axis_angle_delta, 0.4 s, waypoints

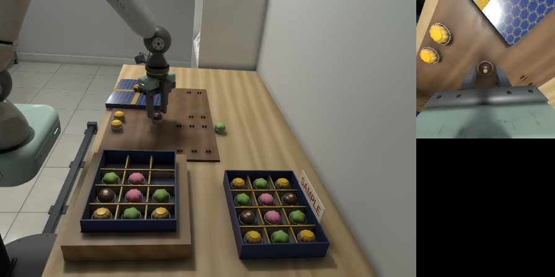R 450 130 46, 0 0 -100, 70 71 0, 45. Base. Camera 491 -796 528, 12 84 -52, 99 -8 8

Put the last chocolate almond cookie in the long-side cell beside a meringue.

position: 0.0 0.0 -0.4; rotation: 0.99 -0.01 0.12 0.1
base: 0.0 0.0 0.0
